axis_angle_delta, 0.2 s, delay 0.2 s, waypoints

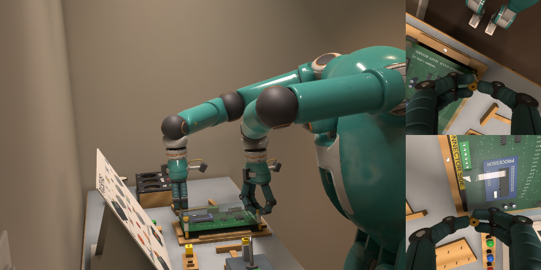R 529 -100 56, -1 0 -100, 10 100 0, 4, tips 0 -13 129, 12 7 130, -12 9 130. L 334 26 57, 0 0 -100, -42 91 0, 4, tips 0 14 129, 12 -7 131, -12 -7 130. Base. Camera 707 1694 600, -14 -97 -18, -99 15 -7

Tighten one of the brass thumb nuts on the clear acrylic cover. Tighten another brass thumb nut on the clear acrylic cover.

right position: 0.0 0.1 0.0; rotation: 0.00 0.00 -1.00 17.5; gripper: 0.0; thumb: 0.0 0.7 -0.3; index: 0.0 -0.3 -0.1; middle: 0.0 -0.5 -0.2
left position: 0.0 0.0 0.0; rotation: 0.00 0.00 -1.00 17.0; gripper: 0.0; thumb: 0.0 -0.7 -0.3; index: 0.0 0.5 -0.3; middle: 0.0 0.5 -0.2
base: 0.0 0.0 0.0
